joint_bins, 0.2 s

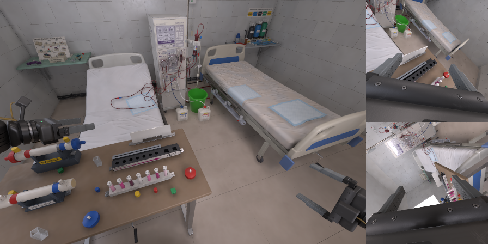R joints 43 97 -95 134 24 4 -15, 401 -364 223, 76 59 -29, -39 4 -92, 110. L joints -8 62 41 130 -66 3 -79, 464 417 334, 77 -50 -40, -43 -87 25, 110. Torso joints 854. Base. Camera 133 11 678, 74 10 -66, 13 -99 0

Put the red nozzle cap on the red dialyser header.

119 98 121 121 136 131 156 255 128 128 128 128 128 128 128 255 128 128 128 128
